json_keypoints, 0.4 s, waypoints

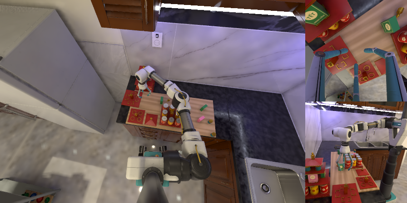R 630 93 145, 0 0 -100, -94 -35 0, 62, tips 0 -37 200, 32 18 200, -33 19 200. Base. Camera 42 -17 1136, 46 2 -89, 2 -100 -1
{"arm": {"points": [629.7, 92.5, 265.0, 668.1, 107.4, 145.2, 591.7, 78.5, 144.9], "thumb": [0.0, -37.4, 199.7], "index": [31.7, 18.5, 199.6], "middle": [-32.6, 18.7, 199.7]}, "base": [0.0, 0.0, 0.000]}

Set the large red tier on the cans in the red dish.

{"arm": {"points": [630.8, 94.5, 264.5, 669.3, 108.8, 144.5, 592.7, 80.0, 144.4], "thumb": [0.0, -37.2, 199.4], "index": [32.0, 18.6, 199.6], "middle": [-32.4, 18.5, 199.7]}, "base": [16.7, 101.4, 0.001]}
